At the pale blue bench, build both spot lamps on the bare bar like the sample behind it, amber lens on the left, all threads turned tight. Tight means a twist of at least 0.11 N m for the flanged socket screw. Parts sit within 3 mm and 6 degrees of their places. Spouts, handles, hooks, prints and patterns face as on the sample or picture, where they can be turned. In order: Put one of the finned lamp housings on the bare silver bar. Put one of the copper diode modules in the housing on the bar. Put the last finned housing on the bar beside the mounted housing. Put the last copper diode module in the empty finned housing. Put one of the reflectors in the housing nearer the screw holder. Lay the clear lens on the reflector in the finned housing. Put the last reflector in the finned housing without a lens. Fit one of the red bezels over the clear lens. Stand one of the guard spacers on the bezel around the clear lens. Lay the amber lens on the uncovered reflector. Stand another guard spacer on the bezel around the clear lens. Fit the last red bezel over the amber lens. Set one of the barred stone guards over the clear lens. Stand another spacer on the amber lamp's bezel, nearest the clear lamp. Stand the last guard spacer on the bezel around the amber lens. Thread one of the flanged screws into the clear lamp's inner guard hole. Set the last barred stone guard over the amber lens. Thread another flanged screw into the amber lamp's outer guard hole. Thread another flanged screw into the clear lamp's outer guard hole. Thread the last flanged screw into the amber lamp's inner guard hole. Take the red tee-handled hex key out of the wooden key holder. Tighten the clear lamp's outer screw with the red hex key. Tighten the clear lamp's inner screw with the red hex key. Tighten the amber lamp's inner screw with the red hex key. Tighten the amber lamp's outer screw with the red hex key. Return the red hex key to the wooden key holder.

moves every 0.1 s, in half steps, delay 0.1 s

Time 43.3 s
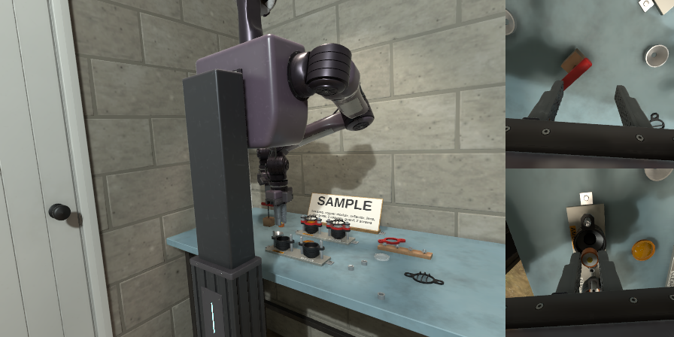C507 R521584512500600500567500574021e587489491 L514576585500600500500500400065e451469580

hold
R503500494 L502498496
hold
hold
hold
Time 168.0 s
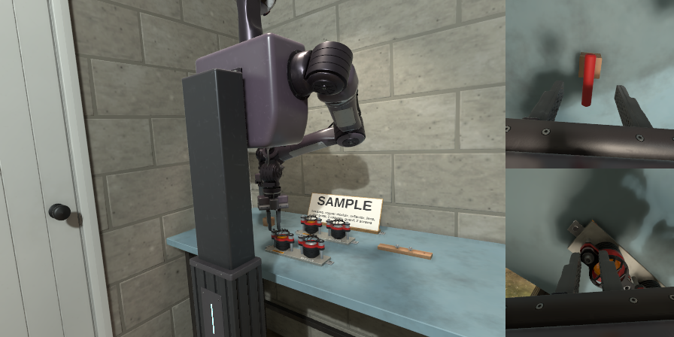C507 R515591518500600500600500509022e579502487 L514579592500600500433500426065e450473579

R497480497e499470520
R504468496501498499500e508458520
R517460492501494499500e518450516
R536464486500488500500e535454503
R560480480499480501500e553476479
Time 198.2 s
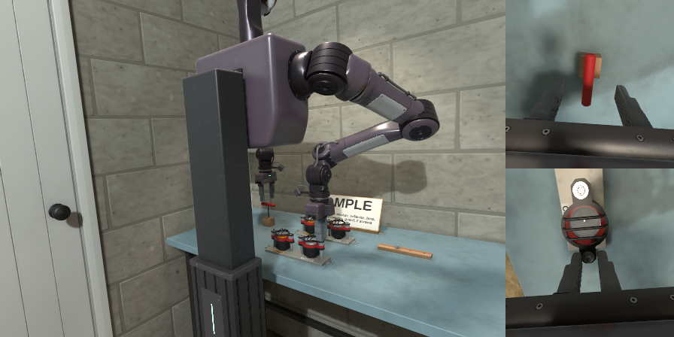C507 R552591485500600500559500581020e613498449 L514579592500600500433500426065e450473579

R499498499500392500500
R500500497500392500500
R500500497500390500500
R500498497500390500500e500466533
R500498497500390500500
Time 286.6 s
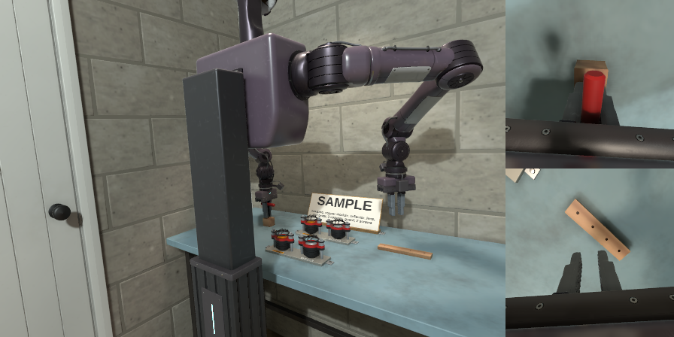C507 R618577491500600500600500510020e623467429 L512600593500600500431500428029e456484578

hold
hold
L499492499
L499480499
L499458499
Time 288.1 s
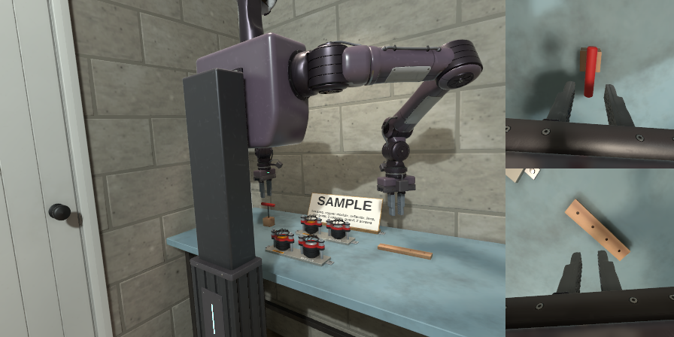C507 R618577491500600500599500510020e623467429 L512575593500600500431500428037e448473578

hold
hold
hold
hold
hold
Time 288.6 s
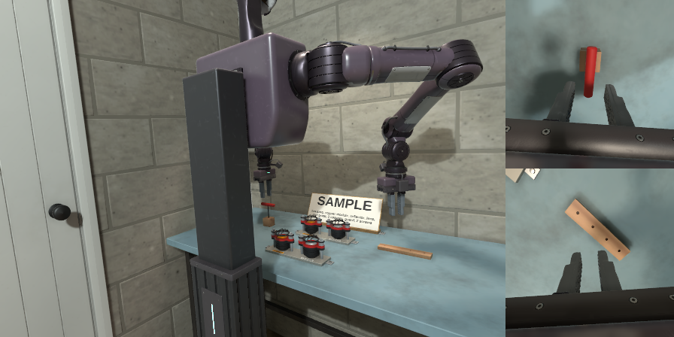C507 R618577491500600500599500510020e623467429 L512575593500600500431500428037e448473578

done
